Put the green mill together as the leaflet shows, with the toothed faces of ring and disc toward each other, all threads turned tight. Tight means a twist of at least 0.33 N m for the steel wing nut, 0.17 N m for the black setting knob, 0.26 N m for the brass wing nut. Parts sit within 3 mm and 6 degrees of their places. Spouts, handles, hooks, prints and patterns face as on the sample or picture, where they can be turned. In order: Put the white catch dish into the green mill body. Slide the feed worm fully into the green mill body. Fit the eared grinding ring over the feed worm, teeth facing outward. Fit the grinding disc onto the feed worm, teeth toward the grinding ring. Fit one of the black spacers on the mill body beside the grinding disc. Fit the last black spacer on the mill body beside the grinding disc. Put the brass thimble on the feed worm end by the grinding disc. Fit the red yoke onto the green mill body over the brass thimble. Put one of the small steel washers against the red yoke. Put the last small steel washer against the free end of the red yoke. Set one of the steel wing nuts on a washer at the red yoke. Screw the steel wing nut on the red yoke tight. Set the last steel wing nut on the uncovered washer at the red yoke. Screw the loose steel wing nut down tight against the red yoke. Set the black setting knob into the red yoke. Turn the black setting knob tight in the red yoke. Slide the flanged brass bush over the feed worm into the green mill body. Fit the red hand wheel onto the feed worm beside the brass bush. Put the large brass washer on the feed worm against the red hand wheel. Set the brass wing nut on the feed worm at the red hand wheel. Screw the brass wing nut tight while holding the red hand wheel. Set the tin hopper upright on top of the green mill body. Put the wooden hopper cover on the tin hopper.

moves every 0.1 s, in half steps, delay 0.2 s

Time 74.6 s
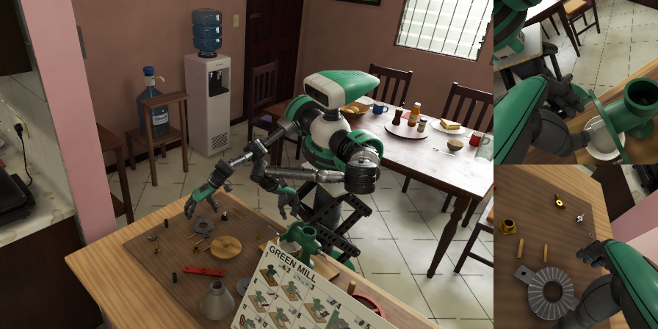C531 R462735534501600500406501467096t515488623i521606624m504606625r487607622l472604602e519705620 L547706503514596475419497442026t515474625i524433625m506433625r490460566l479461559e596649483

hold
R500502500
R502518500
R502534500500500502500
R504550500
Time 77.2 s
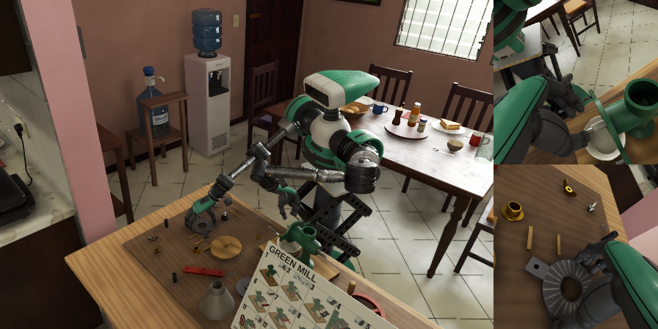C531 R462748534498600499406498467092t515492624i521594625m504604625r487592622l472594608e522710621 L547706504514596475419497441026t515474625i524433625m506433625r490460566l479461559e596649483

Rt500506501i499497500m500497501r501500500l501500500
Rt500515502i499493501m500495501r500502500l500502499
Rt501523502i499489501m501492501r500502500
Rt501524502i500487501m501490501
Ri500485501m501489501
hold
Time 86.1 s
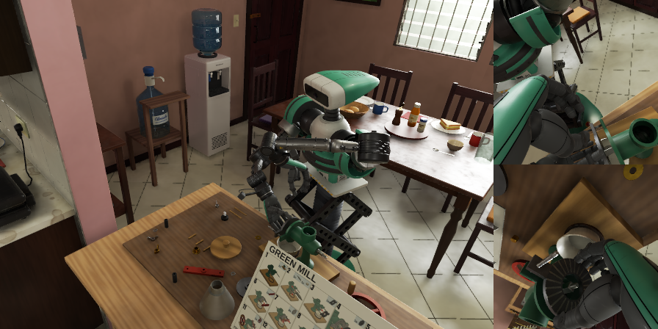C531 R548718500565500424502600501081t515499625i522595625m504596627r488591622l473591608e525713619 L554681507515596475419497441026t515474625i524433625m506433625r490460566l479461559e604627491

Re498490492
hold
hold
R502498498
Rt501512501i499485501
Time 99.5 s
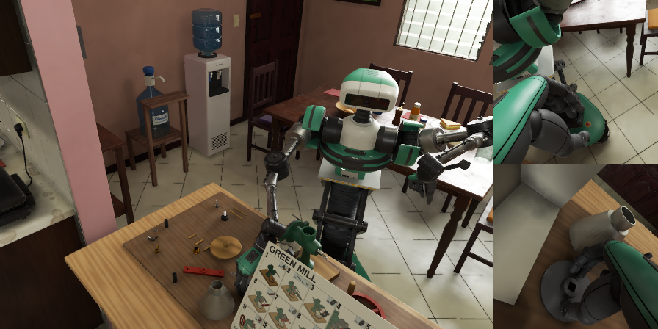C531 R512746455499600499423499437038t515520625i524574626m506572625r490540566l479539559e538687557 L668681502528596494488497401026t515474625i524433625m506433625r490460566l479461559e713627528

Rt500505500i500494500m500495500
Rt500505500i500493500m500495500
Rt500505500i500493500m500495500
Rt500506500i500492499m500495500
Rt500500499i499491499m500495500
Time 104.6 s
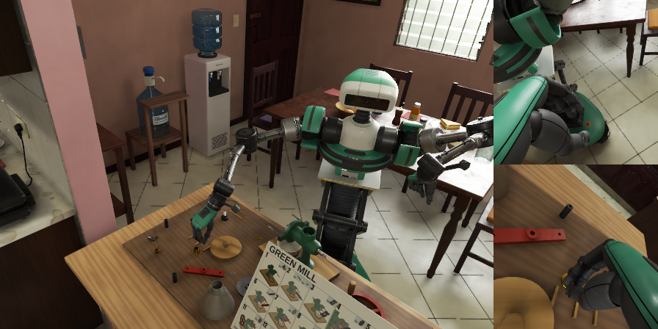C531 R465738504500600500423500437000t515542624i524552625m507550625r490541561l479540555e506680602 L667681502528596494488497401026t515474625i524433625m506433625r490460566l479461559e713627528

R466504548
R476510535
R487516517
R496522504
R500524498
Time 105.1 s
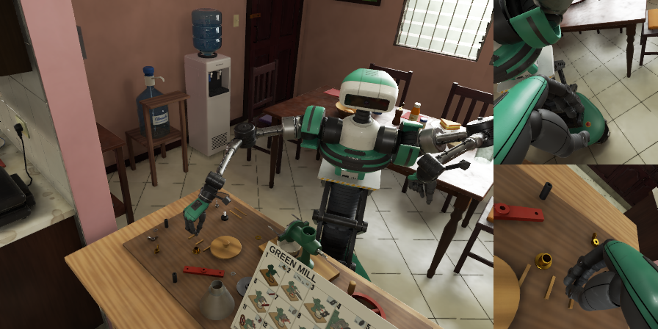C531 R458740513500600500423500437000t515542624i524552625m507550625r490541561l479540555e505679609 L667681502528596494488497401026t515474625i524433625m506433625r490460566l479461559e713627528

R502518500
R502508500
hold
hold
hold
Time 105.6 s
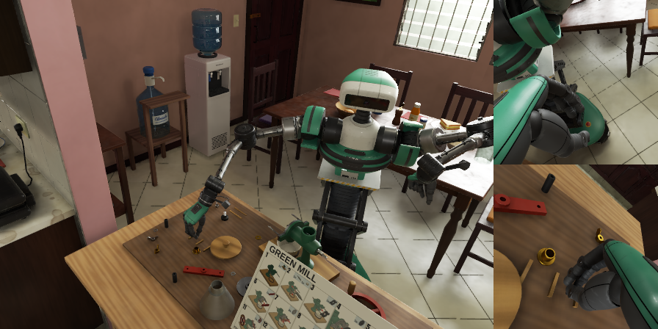C531 R459744513500600500423500437000t515542624i524552625m507550625r490541561l479540555e505681609 L667681502528596494488497401026t515474625i524433625m506433625r490460566l479461559e713627528

hold
R500498498
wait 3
R500486500t500501499i500501500m499500499
R500470500t500491501i501510501m500511501r500500502l500500502
R500462500t500480501i501518501m501522501r500499505
R502466500t500477501i500521500m500521500r500499505
R502478500i499515499m500515499r500499503l500500502
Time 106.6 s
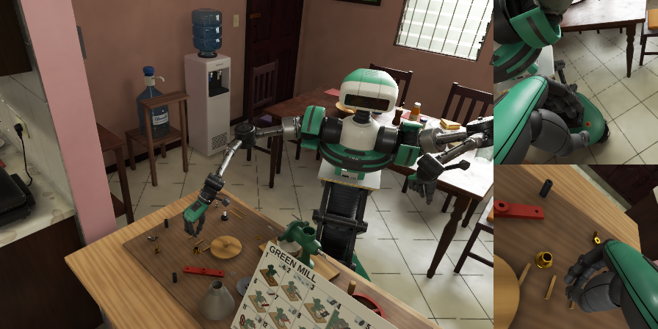C531 R458739513500600500423500437012t515534625i525561626m507561626r490541563l479540556e505679609 L667681502528596494488497401026t515474625i524433625m506433625r490460566l479461559e713627528

hold
hold
Rl500500501
R502498500
R518494497500498500500
R540490492500496500500l501499501
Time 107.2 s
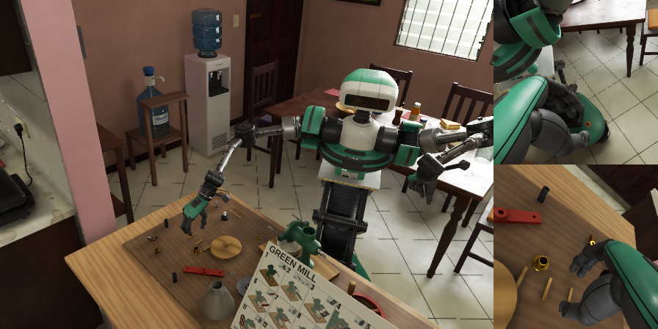C531 R459736513500600500423500437043t515517625i524576625m507576625r490540566l478540559e505679609 L667681502528596494488497401026t515474625i524433625m506433625r490460566l479461559e713627528

R567484487500494500500
R585478482500492500500e498488508
R593476482500492500500
R593476482500492500500
R577482484500492498500
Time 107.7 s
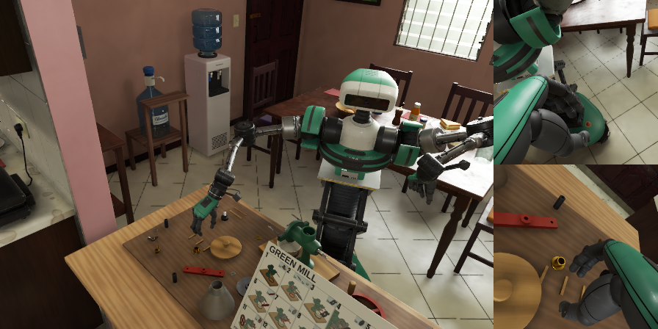C531 R476732509500600500426499433044t515517625i524576625m507576625r490540566l479539560e504677612 L667681502528596494488497401026t515474625i524433625m506433625r490460566l479461559e713627528

R555486487500494498500
R528492493
hold
R500500500
hold
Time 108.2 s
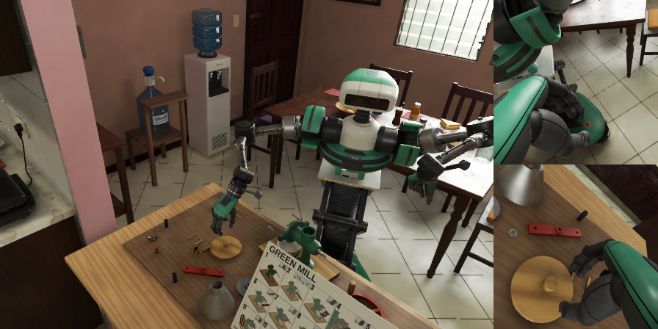C531 R488729507500600500429500430044t515517625i524576625m507576625r490540566l479539560e504677611 L667681502528596494488497401026t515474625i524433625m506433625r490460566l479461559e713627528

hold
hold
hold
R500500502
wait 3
R504514492
R505528484
R507546480502500500500
R505554480
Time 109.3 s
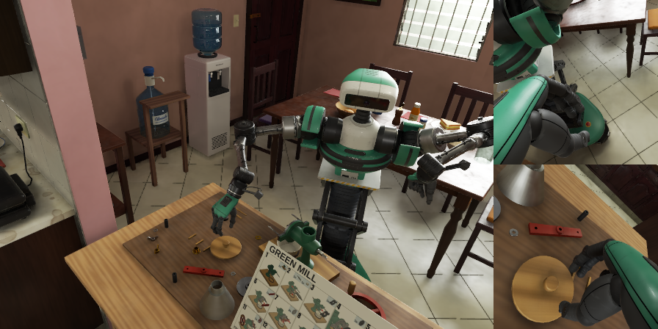C531 R489731506500600500429500430044t515517625i524576625m507576625r490540566l479539560e505678609 L667681502528596494488497401026t515474625i524433625m506433625r490460566l479461559e713627528

R503550488
R502536496
R500518500
hold
R500500500
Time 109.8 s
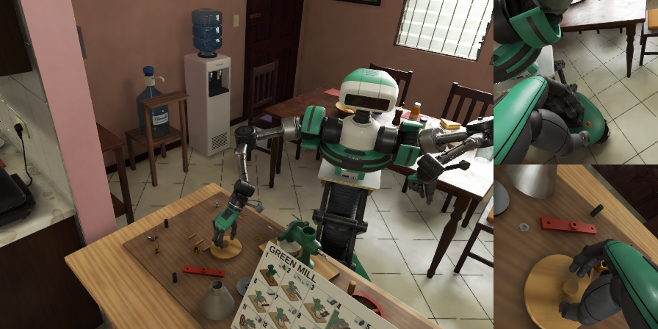C531 R490742502500600501429501430044t515517625i524576625m507576625r490540566l479539560e506682605 L667681502528596494488497401026t515474625i524433625m506433625r490460566l479461559e713627528

hold
Rt500504499i500498500m500498500
Rt500506499i500496500m500495500
hold
Rt500504500i500496500m500495500
Ri500496500m500495500
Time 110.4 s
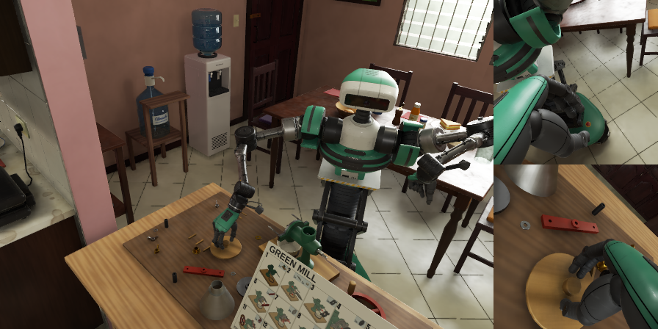C531 R490742502500600500429501430035t515522624i524572625m507572625r490540566l479539560e506682605 L667681502528596494488497401026t515474625i524433625m506433625r490460566l479461559e713627528

Rt500502500m500495500
Rt500503500i500496500m500495500
Ri500496500m500495500
Rt500503500m500495500
Rt499503500i500496500m500495500
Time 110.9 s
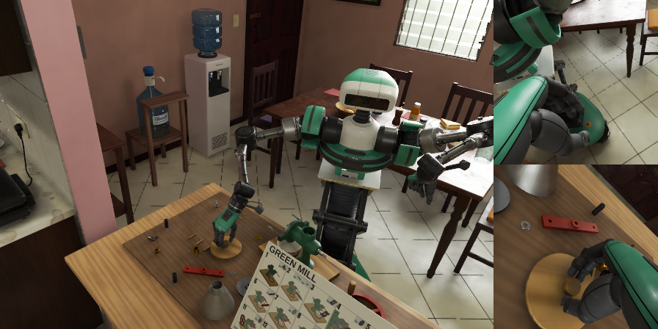C531 R490742502500600500429501430025t516526624i524567625m507565625r490540566l479539560e506682605 L667681502528596494488497401026t515474625i524433625m506433625r490460566l479461559e713627528

Rt499499500m500501500
Ri500496500
Rt500499500i500496500
Ri500496500
Rt500504499i500500499m499498499
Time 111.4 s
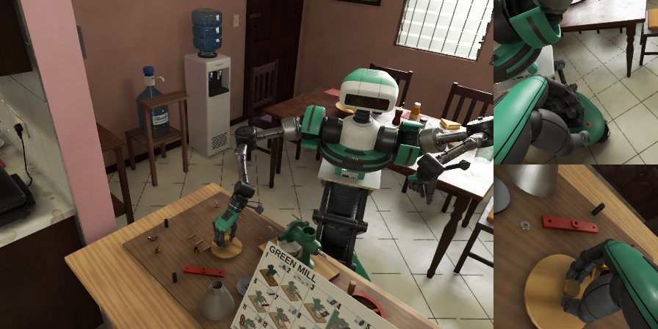C531 R490742502500600500429500430023t515525624i524561625m507565625r490540566l479539560e506682605 L667681502528596494488497401026t515474625i524433625m506433625r490460566l479461559e713627528

Rt501510498i499498499m499495498r500501498l500500498
Rt501512498r500500497
Rt501510498i499496499m500495499r500500497l501500497
Rt501511497i499494498m500494498r500500497
Rt501513497i499493498m500493498r500500497l501501497
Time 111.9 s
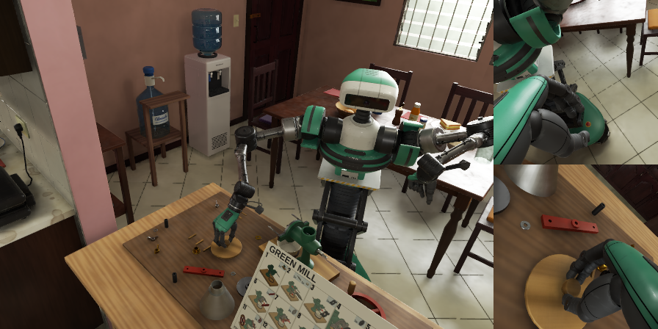C531 R490742502500600500429500430020t515528624i524562625m506563625r490540563l479539557e506682605 L667681502528596494488497401026t515474625i524433625m506433625r490460566l479461559e713627528

Rr500500497
R500498500t501514496i499492498m500493497r500500497l500500498
R500492500r500501497l500500498
R500484500
R500476500
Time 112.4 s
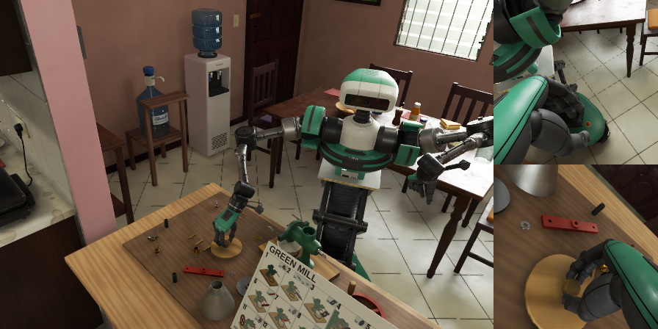C531 R490742502500600501429501430019t515528624i524561625m506562625r490540559l479540554e506682605 L667681502528596494488497401026t515474625i524433625m506433625r490460566l479461559e713627528

R500474500r500501498l500501498
R500470500t501515496m500492497
R500466500t501517495i498491497e498486502
R500460500t501519494m499490496r499501499l500501499e498484502
R502460500t501520494i498490497r499502499e498486502
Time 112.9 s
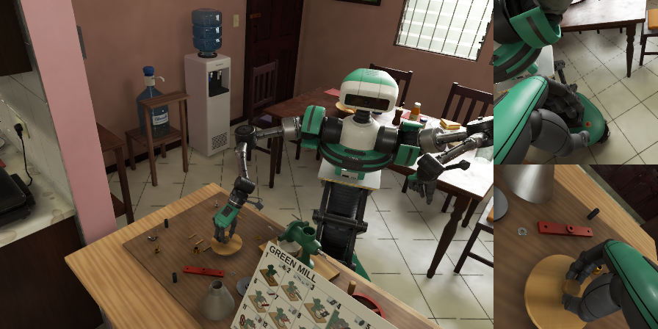C531 R489734502500600500429500430019t515528624i524561625m507562625r490541556l478541551e505680606 L667681502528596494488497401026t515474625i524433625m506433625r490460566l479461559e713627528

R502474502
R500490500
hold
R500498500
R502498502
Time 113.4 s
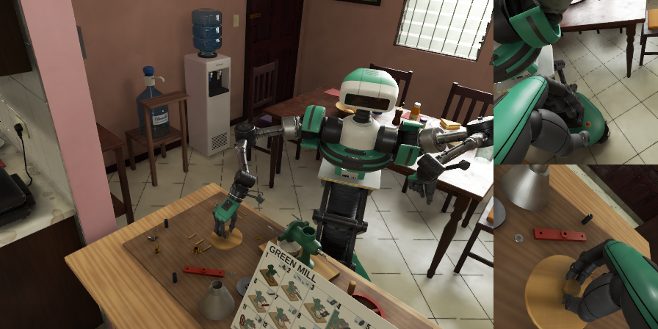C531 R490730502500600501429500430018t515528624i523561625m506562625r490543556l478542551e505678606 L667681502528596494488497401026t515474625i524433625m506433625r490460566l479461559e713627528

R508498510500492500500
R517500519500482500500
R525500529500472500500
R532500535500466500500
R536500536500462498500
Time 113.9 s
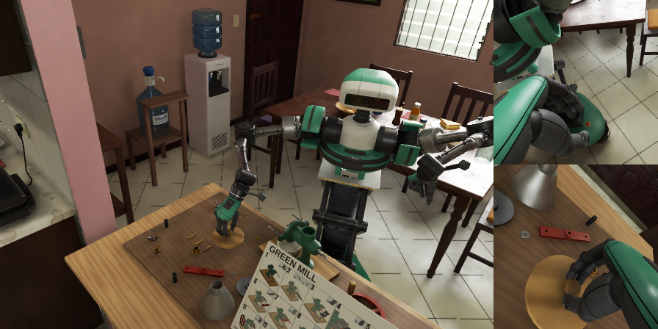C531 R493730506500600501437500422018t515528624i523561625m506562625r490543556l478542551e504677611 L667681502528596494488497401026t515474625i524433625m506433625r490460566l479461559e713627528

R536500536500460498500
R536502536500460498500
R536502536500462498500
R536502538500462498500
R536502538500462498500
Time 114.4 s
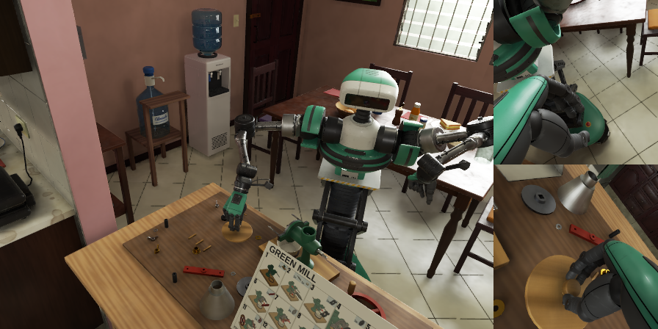C531 R503731516500600500471500404018t515528624i523561625m506562625r490543556l478542551e504673623 L667681502528596494488497401026t515474625i524433625m506433625r490460566l479461559e713627528

R534500538500460498500
R536500536502460498500
R536500536502460498500
R536502536500462498500
R536502538500462498500
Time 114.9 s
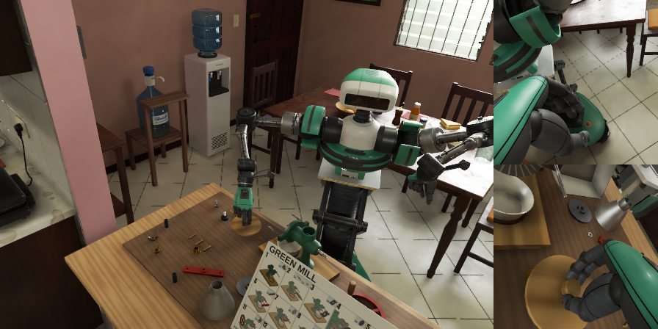C531 R512731526500600501505501400018t515528624i523561625m506562625r490543556l478542551e506669632 L667681502528596494488497401026t515474625i524433625m506433625r490460566l479461559e713627528

R536500538500460498500
R536500538500460498500
R536502536502460498500
R534502536502462498500
R534500534500464498500
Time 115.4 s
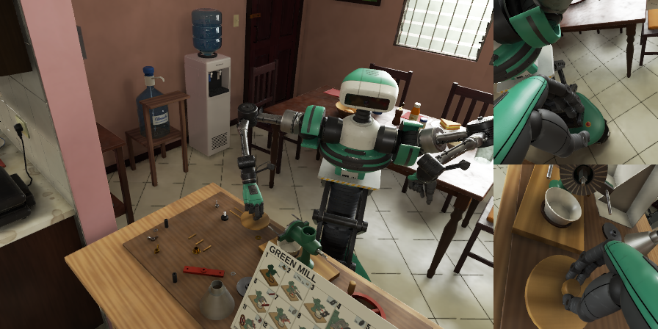C531 R520732535500600501536500407018t515528624i523561625m506562625r490543556l478542551e507666638 L667681502528596494488497401026t515474625i524433625m506433625r490460566l479461559e713627528

R529500531500468500500
R523500525500474500500
R513500513
R504500504502496498500
hold
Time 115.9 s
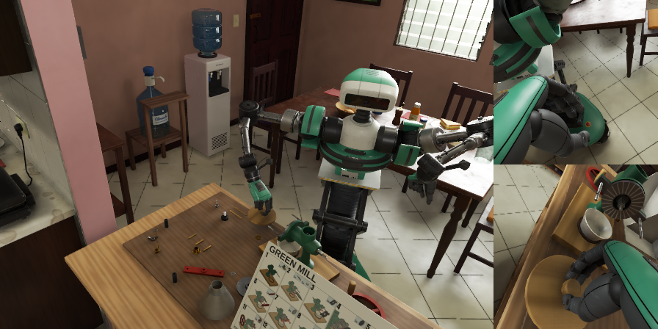C531 R526732541500600500558500418018t515528624i523561625m506562625r490543556l478542551e508665641 L667681502528596494488497401026t515474625i524433625m506433625r490460566l479461559e713627528

hold
R500506502
R498516504
R498522504
R498522504
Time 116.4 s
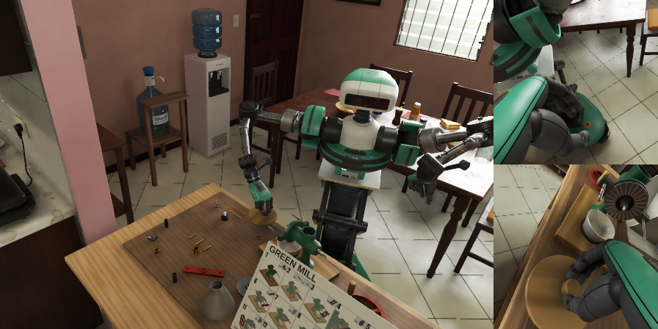C531 R526734542501600502558501418018t515528624i523561625m506562625r490543556l478542551e508665641 L667681502528596494488497401026t515474625i524433625m506433625r490460566l479461559e713627528

R498522504
R496522504
R496522504
R498520504498498502500
R500512502
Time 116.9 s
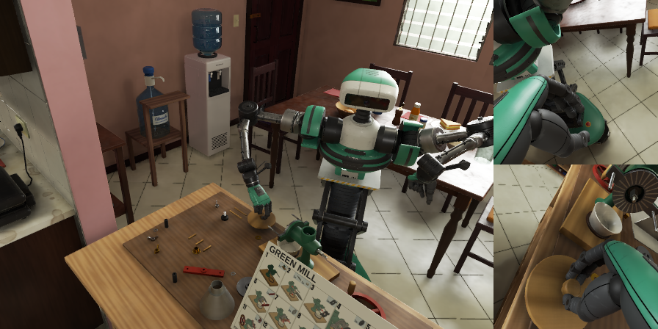C531 R525740543501600502558501418018t515528624i523561625m506562625r490543556l478542551e508666640 L667681502528596494488497401026t515474625i524433625m506433625r490460566l479461559e713627528

hold
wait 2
Rt501510498i499495498m500495498
Rt500499500i500499500m500499500
Ri500501500m500501500
Rt500499500i500502500m500502500
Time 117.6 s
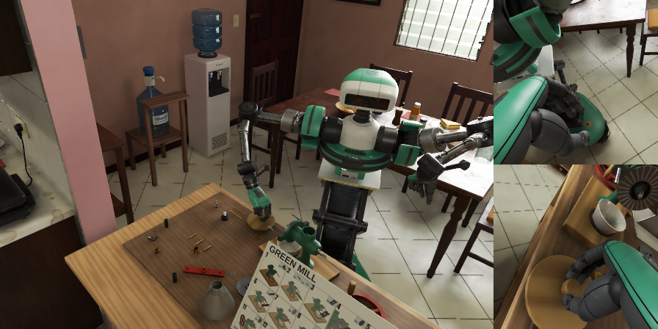C531 R525742543500600501558501419020t515527624i523561625m506562625r490543556l478542551e508666640 L667681502528596494488497401026t515474625i524433625m506433625r490460566l479461559e713627528

Rt500499500i500503500m500503500
Rt500498500i500503500m500503500
Rt500493500i500510500m500509500r500498504l500499503
Ri500511500m500509500
Rr500498507l501498506
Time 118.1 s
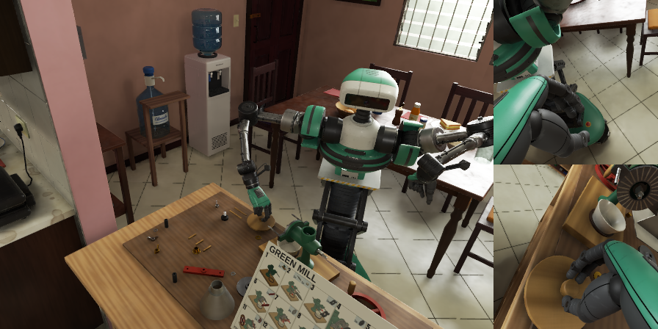C531 R525742543500600501558501419026t514525624i524565625m506566625r490543556l478542551e508666640 L667681502528596494488497401026t515474625i524433625m506433625r490460566l479461559e713627528

Rm501503500l500499504
Rr500500504l500500503
Rr500500502l500500502
Rt501500500r500500502
Rr500500502
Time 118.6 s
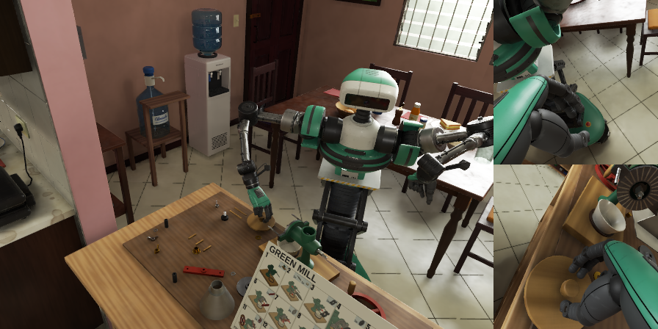C531 R525742543500600501558501419041t515519624i524575625m507574625r490540565l478540558e508666640 L667681502528596494488497401026t515474625i524433625m506433625r490460566l479461559e713627528

Rl501500501
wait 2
R500480500
R500458496500502500500l500499501
R495436482500510500500
R492430464502518500500t500503500i500497500m500497500
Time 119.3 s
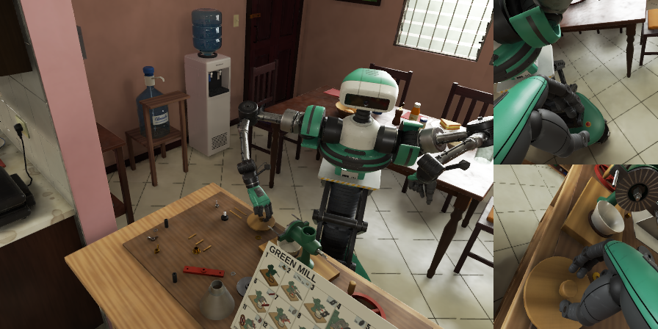C531 R525738543500600501558500419041t515519624i524575625m507574625r490541566l479539559e508665641 L667681502528596494488497401026t515474625i524433625m506433625r490460566l479461559e713627528

R487448443500526500500t500505500i500495500m500495500
R483478427500534500500t500505500i500495500
R480498419500538500500t500505499m500498499l500500499
R482504417500540502500t500501500m500499500l501500500
R482504419498540502500t500505499i500497499m500497499l501501499
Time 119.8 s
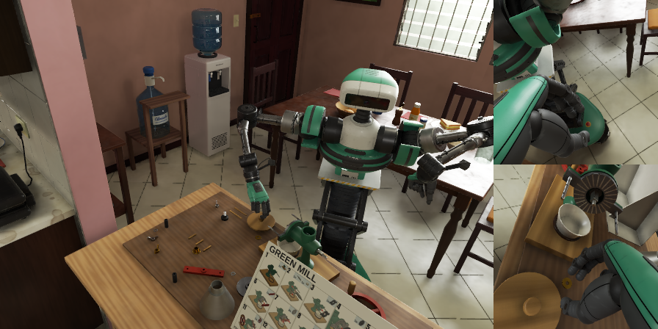C531 R522728528501600501537501407031t515524624i524570625m507570625r490541566l478539560e506669632 L667681502528596494488497401026t515474625i524433625m506433625r490460566l479461559e713627528

R482504419498538502500t501511498i499494499m499494499r500500497l501501498e493524432
R482504419498538502500t500499500i500501500m500501500r500499500l500500501e495516432
R482504419500538502500r500500501l500500501e499516428
R480506419500540502500
R480504419498540504500m500501501
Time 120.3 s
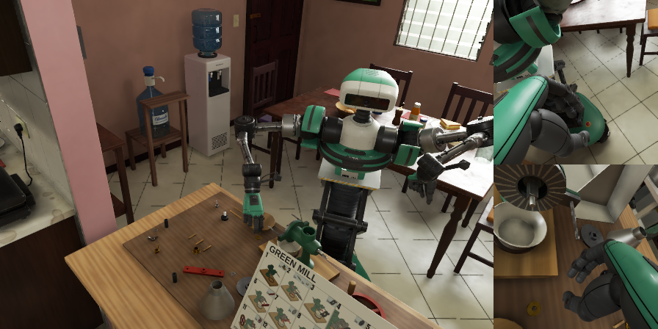C531 R517729505502600501500501400028t515526624i523569625m506569625r490540566l479539560e504675615 L667681502528596494487497401026t515474625i524433625m506433625r490460566l479461559e713627528

R482506419498538504500
R482506421500538502500
R482506419500538502500
R482504419498540502500
R482504419498540502500
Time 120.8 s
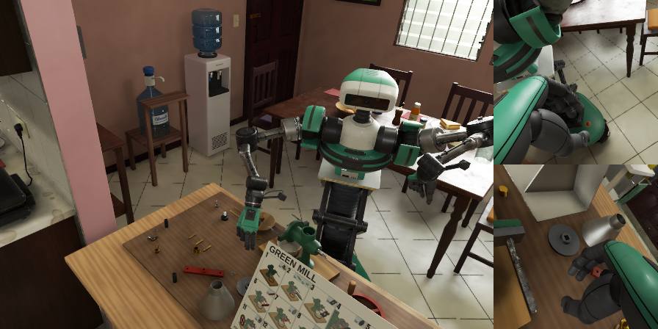C531 R513730484501600501466501406030t515524624i523570625m506570626r490540566l479539560e508680594 L667681502528596494487497401026t515474625i524433625m506433625r490460566l479461559e713627528

R482506421500538502500
R482506421500538504500
R484506423500536504500
R487506435500530502500
R490504450500524502500
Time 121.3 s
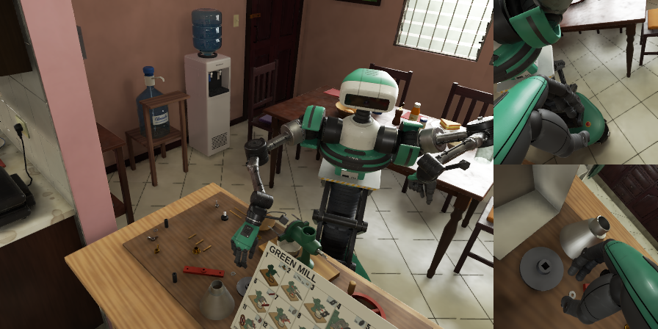C531 R508731463501600501437501422030t515524624i523570625m506570626r490540566l479539560e521682571 L667681502528596494487497401026t515474625i524433625m506433625r490460566l479461559e713627528

R493502474
hold
R498500500498502502500
hold
hold
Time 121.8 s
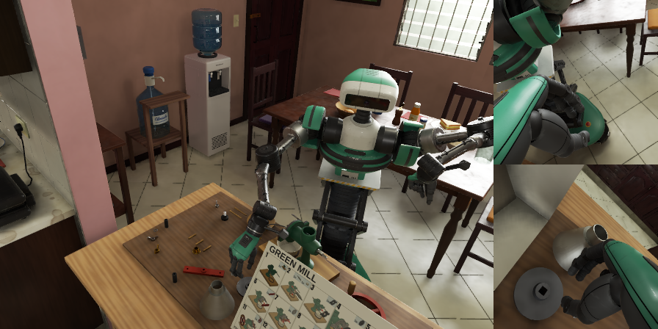C531 R507731458500600500431500428030t515524624i523570625m506570626r490540566l479539560e529681562 L667681502528596494487497401026t515474625i524433625m506433625r490460566l479461559e713627528

R502514490
R503530478500498500500
R507548470
R506556468
R505552478
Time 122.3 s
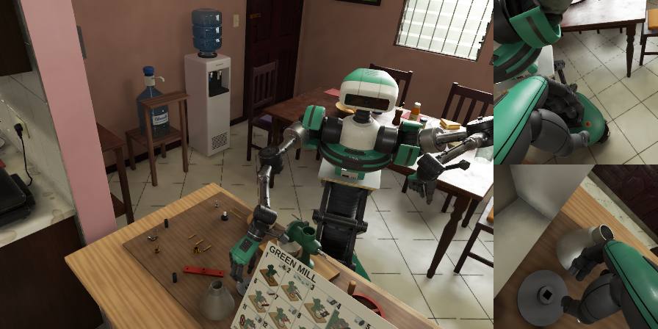C531 R508737454500600500431500428030t515524624i523570625m506570626r490540566l479539560e535682558 L667681502528596494488497401026t515474625i524433625m506433625r490460566l479461559e713627528

R504538492
R500520500
hold
hold
hold
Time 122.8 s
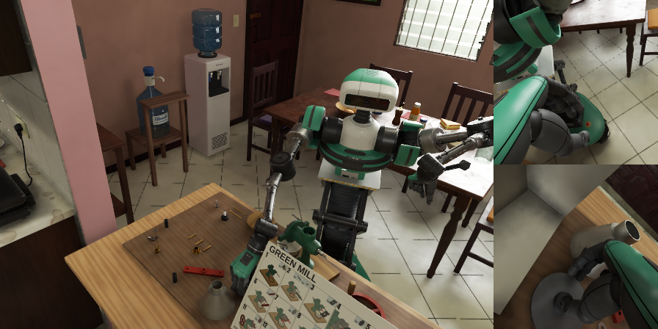C531 R508745452500600500431500428030t515525624i523570625m506569626r490540566l479539560e543684552 L667681502528596494487497401026t515474625i524433625m506433625r490460566l479461559e713627528

Rt500499501
R500502500
Rt500499501
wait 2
R503502516
R504502534e426508550
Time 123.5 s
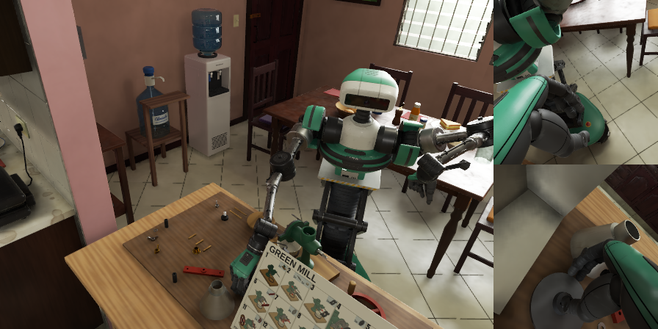C531 R508745452500600500431500428030t515525625i523570625m506569626r490540566l479539560e543684552 L668681502528596494488497401026t515474625i524433625m506433625r490460566l479461559e713627528

R504502548
R505502556t497492501
R507502558t495490501
R507502558t494488501
R505504556t493487501
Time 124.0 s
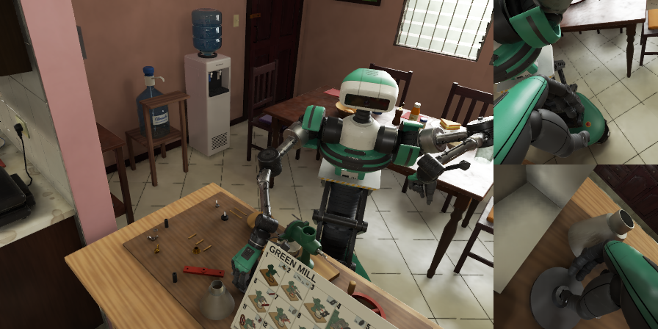C531 R510745462500600499431499428024t519531624i523570625m506569626r490540566l479539560e526686566 L668681502528596494488497401026t515474625i524433625m506433625r490460566l479461559e713627528

R499504556t493487501
R489504555t493487501
R478504553t492487501
R470504549
R468504548
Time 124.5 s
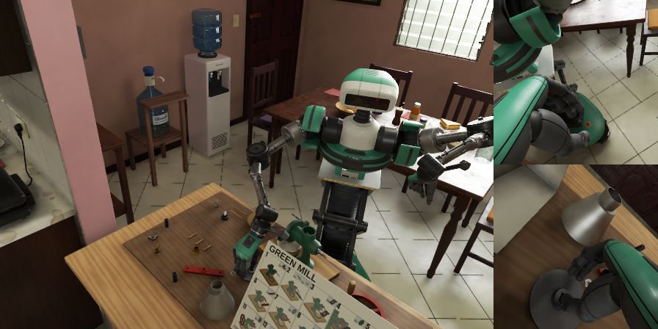C531 R509745474500600499431500428032t517523624i523570625m506569626r490540566l479539560e517687578 L668681502528596494488497401026t515474625i524433625m506433625r490460566l479461559e713627528

R466502548t493495500
R468502548
R468502544t494499500e480488539
R472500537t494501500
R481500525t494502500
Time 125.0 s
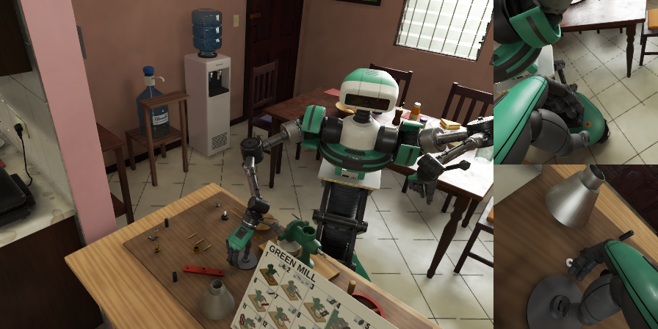C531 R502745484501600500431500428037t514518625i523570625m506569626r490540566l479539560e511685589 L668681502528596494488497401026t515474625i524433625m506433625r490460566l479461559e713627528

Rt495503499
Rt496504499
R496500502t497504499
R496500502500500502500t499504499
Rt500504500
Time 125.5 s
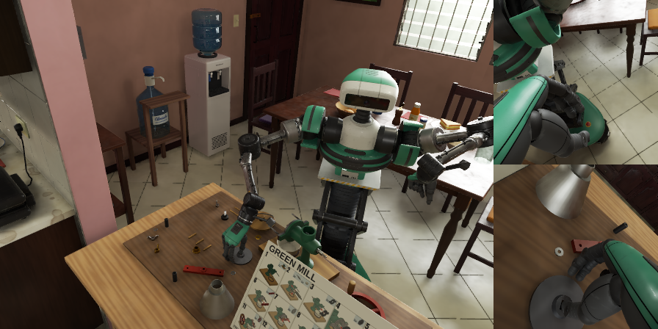C531 R500745488501600500431500428034t512520625i523570625m506569626r490540566l479539560e510684592 L668681502528596494488497401026t515474625i524433625m506433625r490460566l479461559e713627528

Rt500504500
Rt501504500
R492500510
R483500525t502503499
R474500537
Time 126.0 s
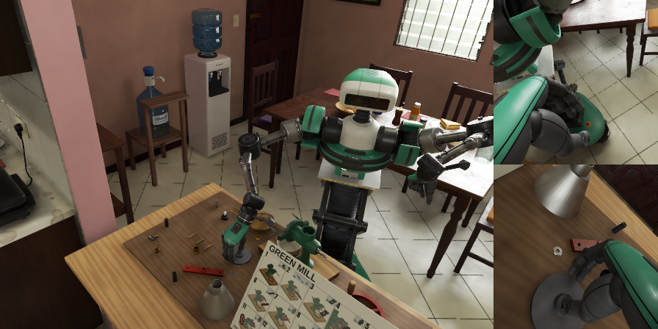C531 R499745489500600500431500428030t513525625i523570625m506569626r490540566l479539560e509684592 L668681502528596494488497401026t515474625i524433625m506433625r490460566l479461559e713627528

R468502544t498500500
R468502546t497499500
R468502546t496498500
R468502546t495497500
R468502546t494496500
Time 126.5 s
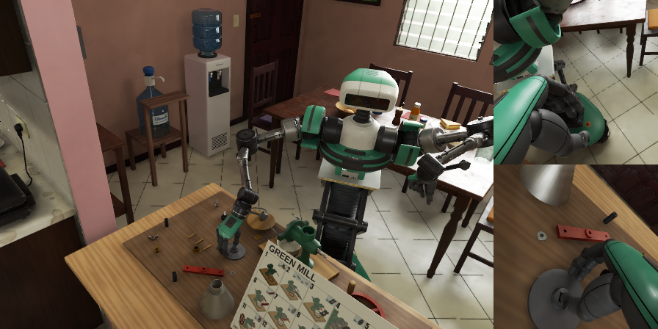C531 R492745498500600500431500428027t518528624i523570625m506569626r490540566l479539560e507683602 L668681502528596494488497401026t515474625i524433625m506433625r490460566l479461559e713627528

R468502548
R468502548t493496501
R468502548
R466502546t493496501
R466502546t493497500
